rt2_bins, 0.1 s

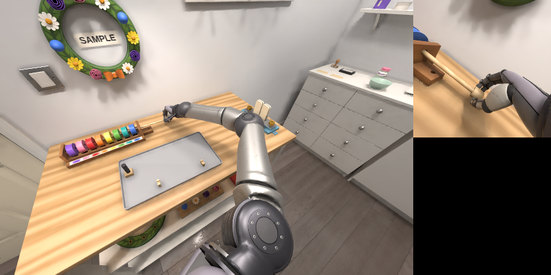R 657 -394 48, 40 15 -90, 88 -32 34, 21, tips 13 24 104, 20 58 105, 5 57 105, -9 34 55. Base. Head -50 45. Camera 102 -65 516, 45 -54 -71, -77 -64 0

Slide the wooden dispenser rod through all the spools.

0 128 128 128 128 128 128 241 128 128 128 128 127 128 128 128 128 128 128 128 128 128 128 128 128
